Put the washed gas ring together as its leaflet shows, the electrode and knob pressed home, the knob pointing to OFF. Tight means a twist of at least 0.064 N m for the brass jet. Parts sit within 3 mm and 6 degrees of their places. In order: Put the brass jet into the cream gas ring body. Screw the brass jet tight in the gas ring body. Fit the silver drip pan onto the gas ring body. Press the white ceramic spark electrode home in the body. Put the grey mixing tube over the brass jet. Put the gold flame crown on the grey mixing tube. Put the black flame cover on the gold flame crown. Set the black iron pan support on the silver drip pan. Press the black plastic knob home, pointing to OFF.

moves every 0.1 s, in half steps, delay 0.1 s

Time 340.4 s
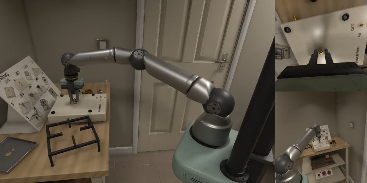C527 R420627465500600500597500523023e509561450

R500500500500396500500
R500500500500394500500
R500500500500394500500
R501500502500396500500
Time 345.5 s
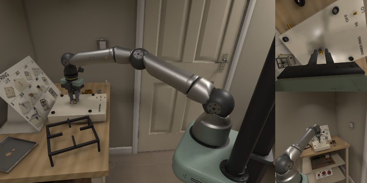C527 R420628465500600500597500476025e508559449

R499488498
R497484488503494501500
R497482474504484500500
R492484454508472498500
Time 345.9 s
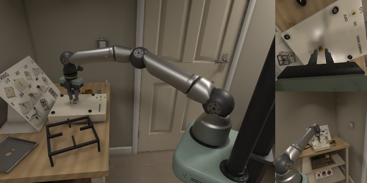C527 R420624462500600502598500482025e509556448

R486486436511462498497
R483492418514452501500
R480494410515446503500
R475496408515442503500
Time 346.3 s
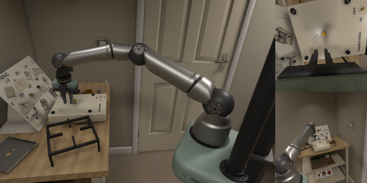C527 R416622445497599512599501517022e507550441

R468498412516442504500
R456506419515444505500
R444512424514444508500
R434522430513442511500
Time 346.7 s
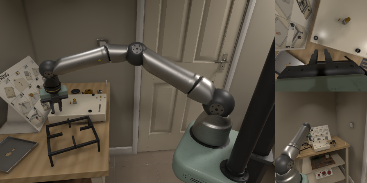C527 R407623427485597520581500558022e503550431

R430530434511442512500
R425536435510444513500
R427536434510444513500
R433536439508448514500
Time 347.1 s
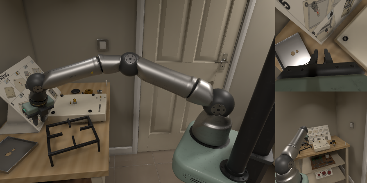C527 R391631411468593517548500588022e496561422

R442534451505456513500
R456530463503468510500
R470524476502480508500
R484516488500490504500
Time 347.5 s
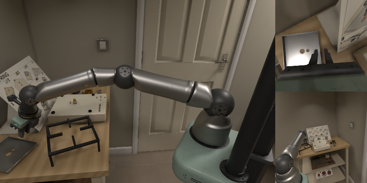C527 R381637402458590511523500597022e493570416

R495510499
hold
hold
hold
R498504501500498500500
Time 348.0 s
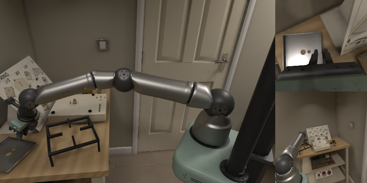C527 R380639402457590510522500598022e493572416

R497508502
R497512502
R495516503
R495518503
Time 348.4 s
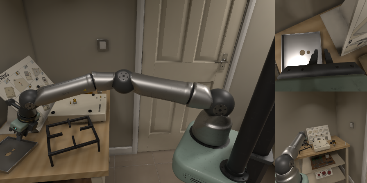C527 R380641402457590509521500598022e492574415

R496516500
R498510501
R500508500
hold
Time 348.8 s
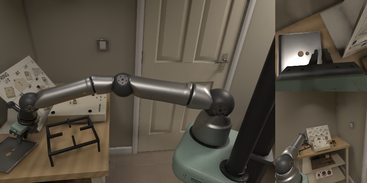C527 R379644402457590509521500598022e492576414

hold
R498500501500500500478
hold
hold
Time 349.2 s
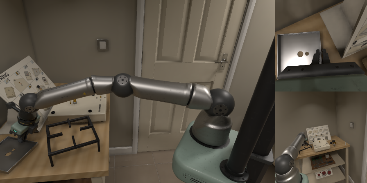C527 R379644402457590509521500598003e492577413

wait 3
R500494500
R502484499
R505466501500494500500
R511450503498488501500
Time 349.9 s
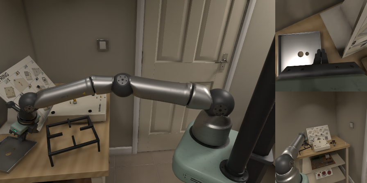C527 R379642402457590509521499598003e492574415

R518428503498478501500
R525414504500470500500
R537410509500464500500
R548416511497460499500
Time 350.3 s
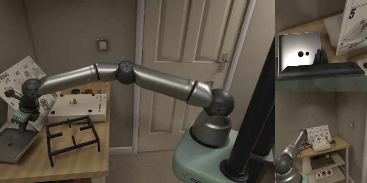C527 R384625403456590502502499600003e498560427

R563434517497460499500
R574456520497458499500
R588482525499458498500
R599500528499460498500
